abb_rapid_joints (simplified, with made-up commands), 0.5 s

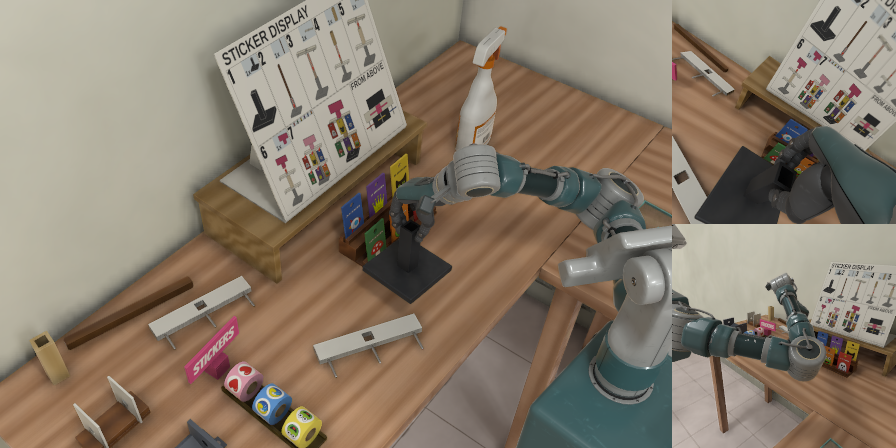R joints 72 50 -50 120 61 -97 58, 521 -142 199, -1 6 -100, 100 0 -1, 23, tips 14 27 124, 23 65 126, 6 65 125, -10 42 56, -22 41 51. Torso joints 678. Base. Camera -67 627 1209, 50 -49 -72, -70 -71 -1
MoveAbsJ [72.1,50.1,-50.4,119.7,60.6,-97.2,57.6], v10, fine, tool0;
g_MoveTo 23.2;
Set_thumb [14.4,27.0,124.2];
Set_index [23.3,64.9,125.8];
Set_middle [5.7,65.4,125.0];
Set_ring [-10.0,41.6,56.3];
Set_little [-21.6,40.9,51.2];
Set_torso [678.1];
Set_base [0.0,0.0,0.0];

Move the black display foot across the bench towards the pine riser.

MoveAbsJ [73.5,32.4,-60.7,105.3,47.2,-96.1,62.3], v300, fine, tool0;
g_MoveTo 8.4;
Set_thumb [19.1,63.2,108.7];
Set_index [20.8,44.9,118.5];
Set_middle [5.5,50.1,117.7];
Set_ring [-10.4,42.2,56.2];
Set_little [-21.0,40.2,51.5];
Set_base [0.1,0.0,0.0];
